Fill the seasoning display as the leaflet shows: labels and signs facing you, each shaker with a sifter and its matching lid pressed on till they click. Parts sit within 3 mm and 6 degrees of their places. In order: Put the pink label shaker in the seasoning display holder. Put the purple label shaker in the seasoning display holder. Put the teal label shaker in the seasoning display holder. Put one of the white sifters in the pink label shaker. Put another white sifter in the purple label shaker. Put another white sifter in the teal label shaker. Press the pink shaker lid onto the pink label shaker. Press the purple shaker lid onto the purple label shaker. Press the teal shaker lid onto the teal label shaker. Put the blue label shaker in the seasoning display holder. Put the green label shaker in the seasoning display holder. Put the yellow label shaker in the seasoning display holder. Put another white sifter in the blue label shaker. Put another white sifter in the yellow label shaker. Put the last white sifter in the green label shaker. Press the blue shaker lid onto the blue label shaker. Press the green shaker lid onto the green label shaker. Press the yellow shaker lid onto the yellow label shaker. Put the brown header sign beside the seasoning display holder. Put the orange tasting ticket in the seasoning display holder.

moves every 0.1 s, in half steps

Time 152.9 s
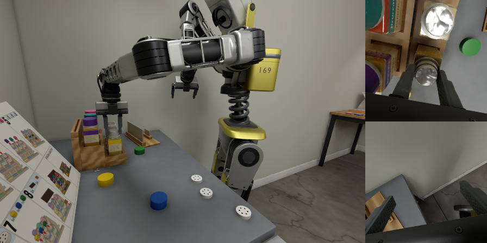C515 R504531485492576564599500513110e508426484 L434562408500600500591500542037e482496355

hold
L500504498500500498512
hold
L500504500500500500500
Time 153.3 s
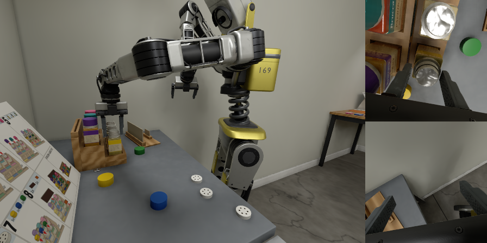C515 R504531485492576564599500513110e508426484 L434563408501600500591499542049e482496355

hold
hold
hold
L506464498500502500500
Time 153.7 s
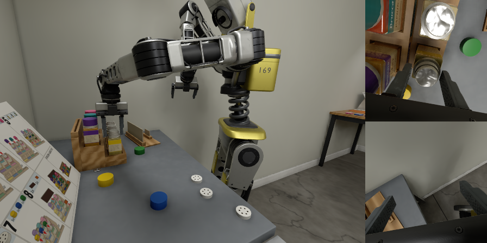C515 R504531485492576564599500513110e508426484 L434563408500600500591500542049e482496355

L516436493502508500508
L539446484504520502500
L563478474506530502500
L574498469508534502500
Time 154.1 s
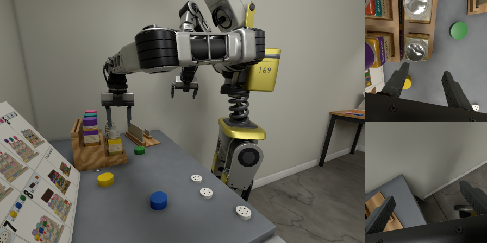C515 R504531485492576564599500513110e508426484 L444553404499600503596500527057e486492346

L576504469508536502500e546494431
L578508469508536500500
L578508471508536500500
L576512471508536500500
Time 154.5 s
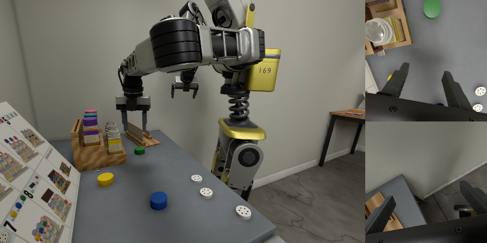C515 R504531485492576564599500513110e508426484 L460555397500600509600500501057e496492332

L576516469508536500500
L578522469508534498500
L578524469508534498500
L576528469508536498500
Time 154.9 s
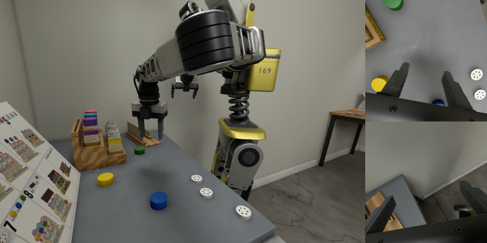C515 R504531485492576564599500513110e508426484 L475559392503599514598500478057e508492322

L576530469508536496500
L578532469506536496500
L578534469506534496500
L578536469508534496500
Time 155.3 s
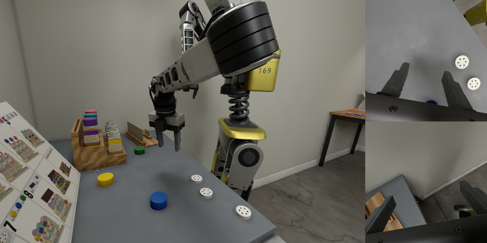C515 R504531485492576564599500513110e508426484 L491565385509598517589500454057e521492315

L578538467508536496500
L580540467506536496500
L576540467506534496500
L565534474504530496500
